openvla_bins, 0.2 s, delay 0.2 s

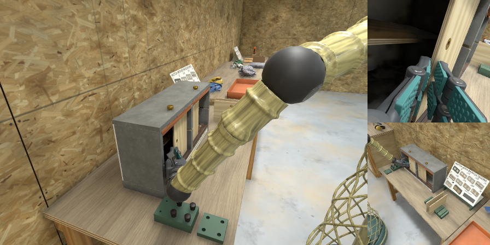R -40 137 910, -10 -37 92, 99 -4 10, 9. Base. Camera 632, -1 -91 -42

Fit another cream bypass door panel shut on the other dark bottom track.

128 129 130 132 128 128 0 128 128 128
